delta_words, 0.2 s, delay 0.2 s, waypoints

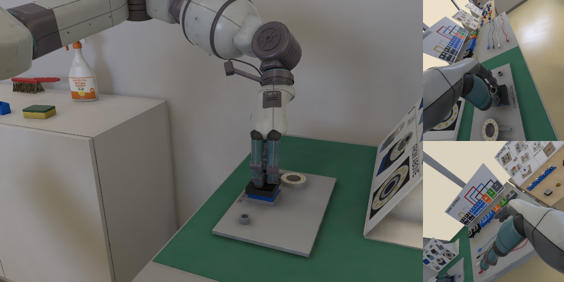R -281 124 80, 65 36 67, 56 36 -74, 119, tips 21 -14 152, 30 130 154, 6 130 155. L 94 341 683, 2 100 0, 14 -1 99, 11, tips 22 -42 153, 35 -79 155, 8 -68 151. Camera 406, -1 37 93, 100 4 0

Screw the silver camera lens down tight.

R down 1 near 1 tipaway 0 L left 4 down 3 near 2 cw 30 tipleft 1 close 10t499493498i499509498m501493503
